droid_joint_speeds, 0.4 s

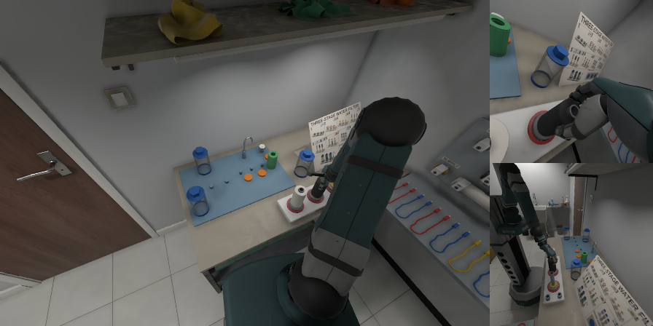R joints 37 36 124 -16 0, 468 -292 154, 0 0 -100, 80 -61 0, 47, tips 15 14 125, 24 76 126, 6 77 126. Torso joints 704. Base. Head -10 49. Camera 17 159 893, 65 -11 -75, -17 -98 0

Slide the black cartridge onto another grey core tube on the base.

[0.00, 0.00, 0.00, 0.00, 0.00, 0.23, 0.000, -0.046, -0.002, 0.001, 0.042, -0.002, 0.000, 0.045, -0.002, 0.000, 0.000, 0.000, 0.000, 0.00, 0.00]
